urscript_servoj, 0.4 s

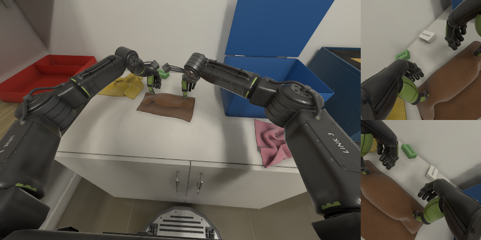R joints 86 10 -87 65 57 -65 60, 647 10 65, -1 9 -100, 100 5 0, 38, tips 15 20 124, 21 73 125, 4 73 125, -13 74 121, -27 76 109. L joints 80 29 -73 61 74 -61 15, 671 160 64, -6 -8 -99, -95 32 3, 38, tips 15 -20 124, 21 -73 125, 4 -73 125, -13 -74 122, -28 -76 110. Torso joints 298. Base. Head 3 49. Camera 102 5 484, 66 3 -75, 5 -100 0
servoj([1.5086, 0.1728, -1.5163, 1.1261, 1.0028, -1.1404, 1.0422]) # right
rq_move(155) # right
set_thumb([0.015, 0.020, 0.124]) # right
set_index([0.021, 0.073, 0.125]) # right
set_middle([0.004, 0.073, 0.125]) # right
set_ring([-0.013, 0.074, 0.121]) # right
set_little([-0.027, 0.076, 0.109]) # right
servoj([1.4044, 0.5011, -1.2818, 1.0724, 1.2849, -1.0572, 0.2583]) # left
rq_move(153) # left
set_thumb([0.015, -0.020, 0.124]) # left
set_index([0.021, -0.073, 0.125]) # left
set_middle([0.004, -0.073, 0.125]) # left
set_ring([-0.013, -0.074, 0.122]) # left
set_little([-0.028, -0.076, 0.110]) # left
set_torso([0.298])
set_base([0.000, 0.000, 0.0000])
set_head([0.0493, 0.8502])

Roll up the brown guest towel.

servoj([1.4709, 0.1493, -1.5084, 1.0553, 1.0300, -1.1202, 0.9938]) # right
rq_move(159) # right
set_thumb([0.015, 0.021, 0.124]) # right
set_index([0.021, 0.072, 0.125]) # right
servoj([1.3728, 0.4807, -1.2834, 1.0266, 1.2830, -1.0385, 0.2288]) # left
rq_move(156) # left
set_thumb([0.015, -0.022, 0.124]) # left
set_ring([-0.013, -0.070, 0.122]) # left
set_little([-0.028, -0.072, 0.110]) # left
set_head([0.0479, 0.8497])
